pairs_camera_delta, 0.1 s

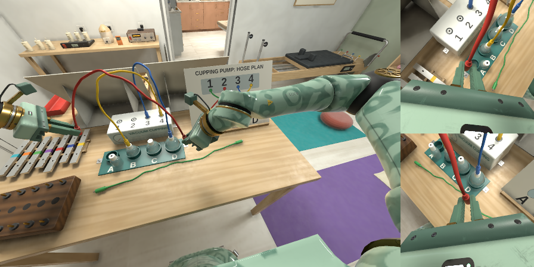R -42 18 447, -55 33 77, 37 -73 57, 13. L -426 -11 457, 42 24 88, 63 62 -47, 13. Base. Camera 512, 0 -67 -75

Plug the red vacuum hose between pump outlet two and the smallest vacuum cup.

R: position x=-47 y=+6 z=-3 rotation rx=+1.2 ry=-4.2 rz=+7.2 grip=-13 | L: position x=+12 y=-25 z=+24 rotation rx=+4.3 ry=+3.7 rz=-6.4 grip=-13 | base forward=+0 left=+0 turn_left=+0.0
